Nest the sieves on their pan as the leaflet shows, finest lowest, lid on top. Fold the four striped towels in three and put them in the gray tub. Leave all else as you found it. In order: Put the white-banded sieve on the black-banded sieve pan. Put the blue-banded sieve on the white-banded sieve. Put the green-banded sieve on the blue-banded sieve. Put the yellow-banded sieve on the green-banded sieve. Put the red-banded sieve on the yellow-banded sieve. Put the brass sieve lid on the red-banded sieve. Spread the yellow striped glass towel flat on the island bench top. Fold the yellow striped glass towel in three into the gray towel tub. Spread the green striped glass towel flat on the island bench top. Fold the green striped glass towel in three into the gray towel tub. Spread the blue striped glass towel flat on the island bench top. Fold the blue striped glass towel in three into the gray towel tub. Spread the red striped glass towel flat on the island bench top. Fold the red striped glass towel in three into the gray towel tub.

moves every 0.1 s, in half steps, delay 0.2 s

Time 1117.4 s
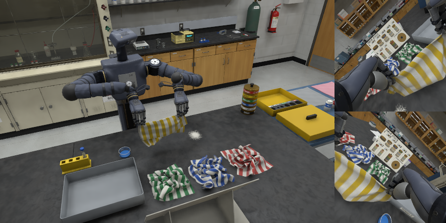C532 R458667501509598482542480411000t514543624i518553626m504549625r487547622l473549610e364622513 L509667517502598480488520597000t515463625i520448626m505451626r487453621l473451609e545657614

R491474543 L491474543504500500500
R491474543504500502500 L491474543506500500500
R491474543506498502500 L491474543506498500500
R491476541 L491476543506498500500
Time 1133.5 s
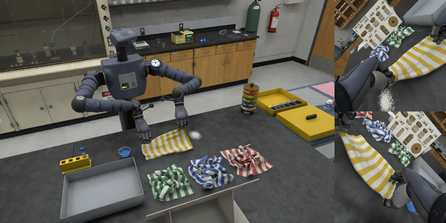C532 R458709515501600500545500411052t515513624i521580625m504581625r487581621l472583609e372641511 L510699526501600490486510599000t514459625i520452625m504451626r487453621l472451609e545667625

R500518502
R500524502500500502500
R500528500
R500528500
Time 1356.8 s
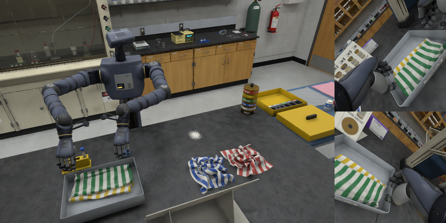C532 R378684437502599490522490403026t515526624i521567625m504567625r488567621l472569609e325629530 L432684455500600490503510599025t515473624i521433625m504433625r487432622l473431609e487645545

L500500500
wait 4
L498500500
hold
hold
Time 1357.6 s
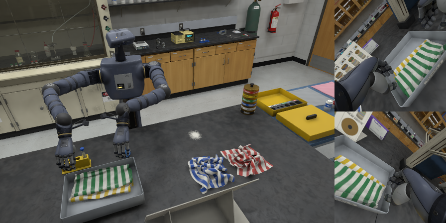C532 R378683437502599490522490403026t515526624i521567625m504567625r488567621l472569609e325628530 L432683455500600490503510599025t515473624i521433625m504433625r487432622l473431609e487644545

hold
L514500505t500507500i500493500m500493500r500493500l500493500
L529500510
L553502518502498500500r500495500
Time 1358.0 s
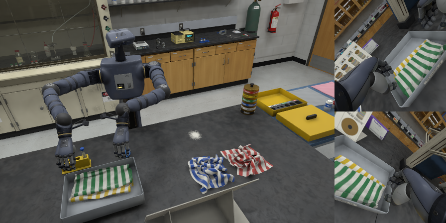C532 R378683437502599490522490403026t515526624i521567625m504567625r488567621l472569609e325628530 L432683455500600490503510599025t515473624i521433625m504433625r487432622l473431609e487644545

L572504523t500502500
L584504526502498500500
L586504528504498500500e572500531
L586504528
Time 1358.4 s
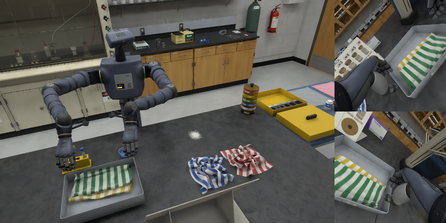C532 R378683437502599490522490403026t515526624i521567625m504567625r488567621l472569609e325628530 L445684459500600491502509600039t515480624i521426625m504427625r487426622l473424609e497646548

L586504526502498500500
L588504527504498498500
L588504529
L586504528504498500500
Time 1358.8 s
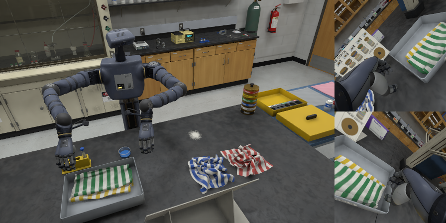C532 R378683437502599490522490403026t515526624i521567625m504567625r488567621l472569609e325628530 L465685465500600492501508600039t515480625i521426625m504427625r487426622l473424609e513647556

L586506528e551498544
L586506526502498500500e549494546
L586508526504498500500
L586514528504498500500
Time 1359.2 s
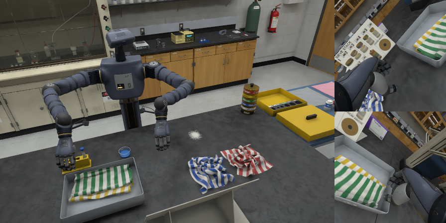C532 R378683437502599490522490403026t515526624i521567625m504567625r488567621l472569609e325628530 L484686471500600495499505600039t515480625i521426625m504427625r487426622l473424609e525648565

L584520526502498500500
L582528524502498500500
L580538524504498500500
L576542524
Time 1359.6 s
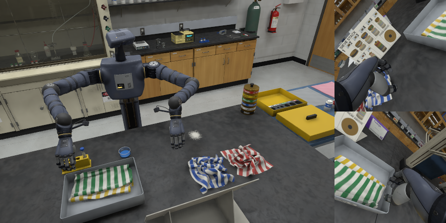C532 R378683437502599490522490403026t515526624i521567625m504567625r488567621l472569609e325628530 L503690477500600497498503600039t515480625i521426625m504427625r487426622l473424609e534648575

L574544524502498500500e521504536
L572544523502496500500
L567542521
L549532516
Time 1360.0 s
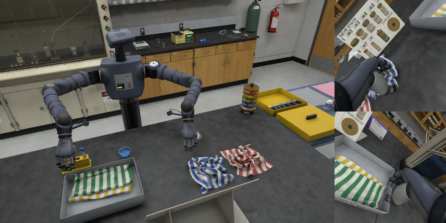C532 R378683437502599490522490403026t515526624i521567625m504567625r488567621l472569609e325628530 L518698481500600499497501600039t515480625i521426625m504427625r487426622l473424609e539651584

L531520508
L514508503
L504502502502498498500
hold
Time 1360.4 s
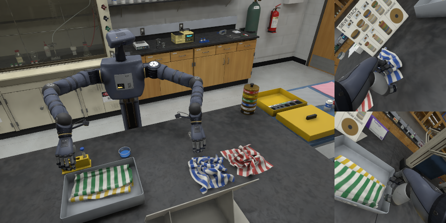C532 R379683437502599490522490403026t515526624i521567625m504567625r488567621l472569609e325628530 L530705484500600499496501600039t515480625i521426625m504427625r487426622l473424609e542652588

L498500500500500500500
hold
Lm500499500r500499500l500499500
L500506500
L500512500
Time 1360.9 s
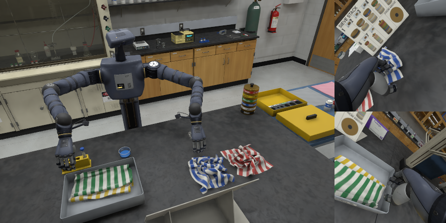C532 R378683437502599490522490403026t515526624i521567625m504567625r488567621l472569609e325628530 L530705485500600500495500600039t515480625i521426625m504427625r487426622l473424609e542652588

L502524498
L504532496
L504536494
L503536490
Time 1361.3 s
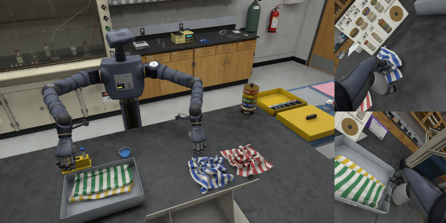C532 R378683437502599490522490403026t515526624i521567625m504567625r488567621l472569609e325628530 L530708484500600500495500600039t515480625i521426625m504426625r487425622l473423609e541654588

L501530482
L504522474500500500500
L502516468
L503512466
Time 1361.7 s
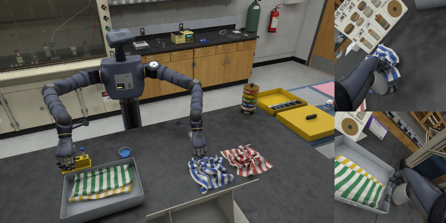C532 R378683437502599490522490403026t515526624i521567625m504567625r488567621l472569609e325628530 L531716482500600500495500600039t515480625i521426625m504426625r487425622l473423609e539657585

L502508476500500500500
L501508488
Li500499500
hold
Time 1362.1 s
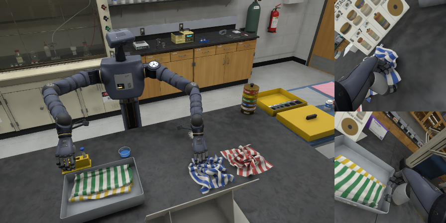C532 R378683437502599490522490403026t515526624i521567625m504567625r488567621l472569609e325628530 L531719475500600500495500600039t515480625i521427625m504426625r487425622l473423609e534659579

Li500497501
Lm501500500
Lt500495500i500502501m500504500r500504500l500503500
Lt500494500i500505500m500505500r500505500l500504500
Li500506500m500505500r500505500l500504500
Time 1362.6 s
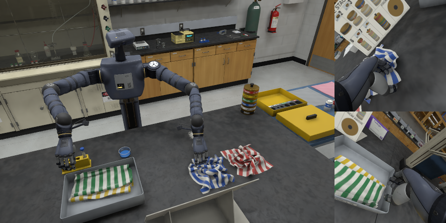C532 R378683437502599490522490403026t515526624i521567625m504567625r488567621l472569609e325628530 L531719475500600499495501600039t515480625i521427625m504426625r487425622l473423609e534659578

Lt500495500i500506500m500505500r500505500l500504500
Lt500495500i500506500m500505500r500505500l500505500
Lt500495500i500506500m500505500r500505500l500505500
Lt500495500i500506500m500505500r500505500l500505500
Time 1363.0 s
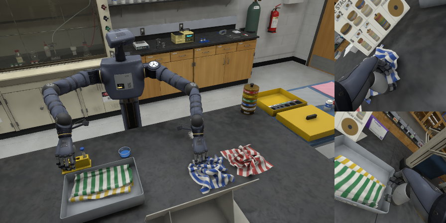C532 R378683437502599490522490403026t515526624i521567625m504567625r488567621l472569609e325628530 L532719475500600499495501600028t515474625i521432626m504432625r487431622l472428609e534659578

Lt500495500i500506500m500505500r500505500l500505500
Lt500495500i500506500m500505500r500505500l500505500
Lt500495500i500507500m500505500r500505500l500506500
Lt500495500i500507500m500505500r500505500l500506500
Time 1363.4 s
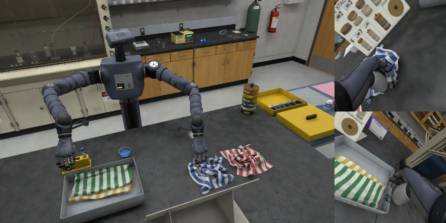C532 R378683437502599490522490403026t515526624i521567625m504567625r488567621l472569609e325628530 L532719475500600499495501600015t515468625i521439626m504438625r487437622l472434609e534659578

Lt500495500i500507500m500505500r500505500l500506500
Lt500494500i500508499m500505500r500506500l500506500
Lt500494500i500508498m500505500r500506500l500506500
Lt500492499i500505498m500505500r500506500l501506500
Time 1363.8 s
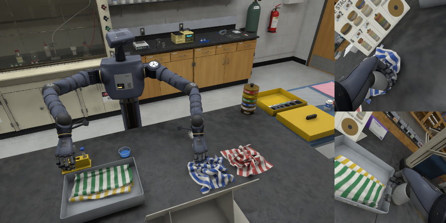C532 R378683437502599490522490403026t515526624i521567625m504567625r488567621l472569609e325628530 L532718475500600499495501600004t515463625i521445627m504444625r487444622l472441609e534659578

Lt500497499m500506500r500506500l501506500
Lt500492497i499506498m500502499
Lt501483494i499510496m500503497
Lt502474491i498513495m501505497
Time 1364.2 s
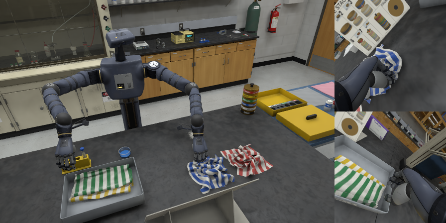C532 R378683437502599490522490403026t515526624i521567625m504567625r488567621l472569609e325628530 L532718475500600499495501600000t515462626i522449626m504449626r487451622l472449610e534659578

Lt502472489i498514494m501506497
hold
hold
hold
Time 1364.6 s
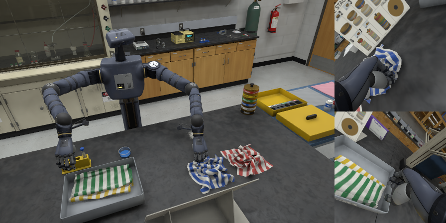C532 R378683437502599490522490403026t515526624i521567625m504567625r488567621l472569609e325628530 L531719475500600500495500600000t515461626i521449626m504450625r487453622l473451610e534659578

L494504504
L485498507
L469490510500496500500m500506497
L457482513500494500500
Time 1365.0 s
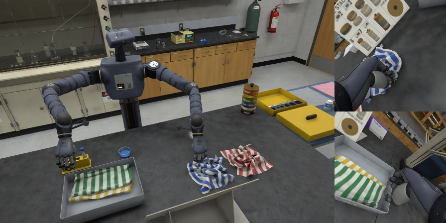C532 R378683437502599490522490403026t515526624i521567625m504567625r488567621l472569609e325628530 L531718475500600500495500600000t515460625i521448626m504450625r487453622l473451610e534659578

L447480510500494500500e506486502
L441484506502494500500
L440490502502494500500
L438496501500494500500
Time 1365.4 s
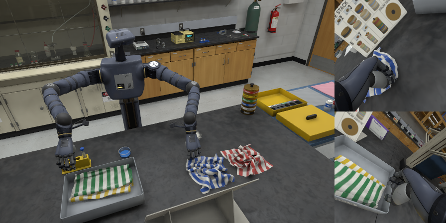C532 R378683437502599490522490403026t515526624i521567625m504567625r488567621l472569609e325628530 L521715477500600500491500600000t515460625i521448626m504450625r487453622l473451610e536657580

L438498501500494500500
L440498502500494500500
L440496500500494500500
L438496499500494500500
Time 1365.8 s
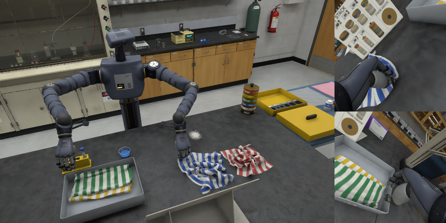C532 R378683437502599490522490403026t515526624i521567625m504567625r488567621l472569609e325628530 L507714478500600500486500599000t515460625i521448626m504450625r487453622l473451610e534657577

L440498502500494500500e482500477
L440498504502494500500
L439498508500494500500
L441498512500492500500
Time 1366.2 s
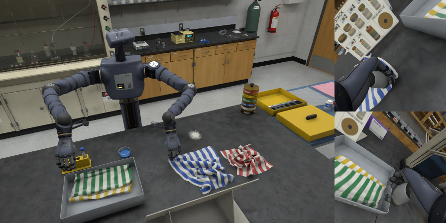C532 R378683437502599490522490403026t515526624i521567625m504567625r488567621l472569609e325628530 L494714478500600500481500598000t515460625i521448626m504450625r487453622l473451610e530658573

L441500516500492500500
L443502518500494500500
L444504522500494500500
L444502524500494500500e483504485
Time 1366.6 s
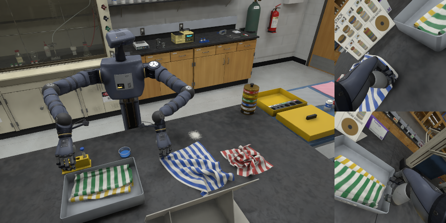C532 R378683437502599490522490403026t515526624i521567625m504567625r488567621l472569609e325628530 L480713481500600500476500597000t514460625i521448626m504450625r487453622l473451610e526660569

L444502526502494500500e481500483
L448504528502494500500
L451506535500496500500
L457508543500498500500
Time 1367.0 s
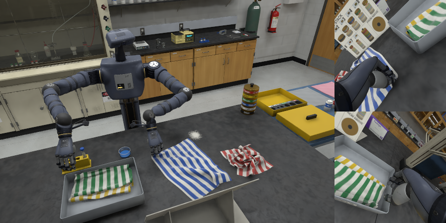C532 R378683437502599490522490403026t515526624i521567625m504567625r488567621l472569609e325628530 L468714486500600500471500596000t514460625i521448626m504450625r487453622l473451610e522661566

L465510546500498500500
L475510544
L483508535
L490504523
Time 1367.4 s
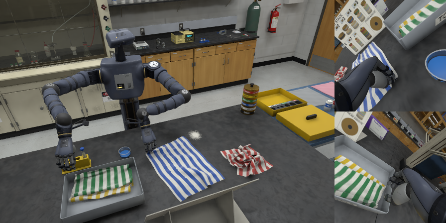C532 R378683437502599490522490403026t515526624i521567625m504567625r488567621l472569609e325628530 L460716495500600500469500595000t514460625i521448626m504450625r487453622l473451610e519664565

L495502512
hold
hold
hold
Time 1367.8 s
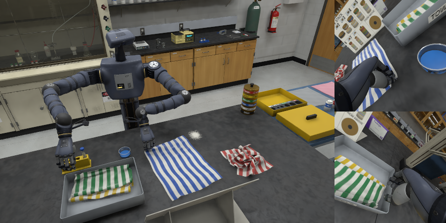C532 R378683437502599490522490403026t515526624i521567625m504567625r488567621l472569609e325628530 L458717500500600500469500595000t514460625i521448626m504450625r487453622l473451610e520666566

Lt503479491i498513495m501503498r500498500l499498500
Lt502494497i499500499m500493500r500489501l498489501
Lt501511499i500487500m500487500r500484500l498482501
Lt501517499i501483499m500482500r500484500l500482500
Lt500520500i501482499m500484501r501490499
Lt500511500i500491499m500491500r500491500l501493499
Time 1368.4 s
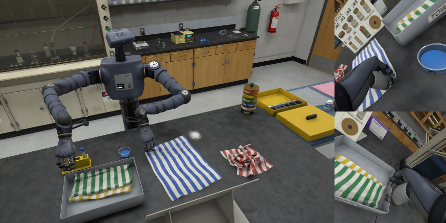C532 R378683437502599490522490403026t515526624i521567625m504567625r488567621l472569609e325628530 L458717500500600500469500595000t515460624i521445626m504445625r487444622l471442610e520666566

Lt500503501i500498500r500494500l501496499
Lt500499500
Lt500499500
hold
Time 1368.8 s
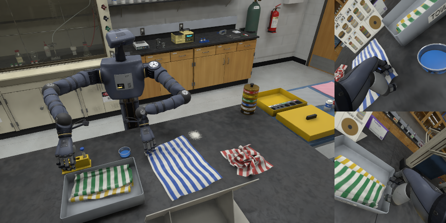C532 R378683437502599490522490403026t515526624i521567625m504567625r488567621l472569609e325628530 L458717500500600500469500595033t515477624i521429625m504430625r487430622l472428609e520666566

hold
R510500505t500496500i500504500m500504500r500505500l500505500 L502488500t500505500i500496500m500496500r500495500l500495500
R521500512t500488500i500512500m500512500r500512500l501511500 L508474501t500510500i500491500m500491500r500490500l500490500
R542500523502498498500r500512500 L520456499500498500500t500509500l500492500e518472503
R562502533502496498500l500508500 L532446500l500495500
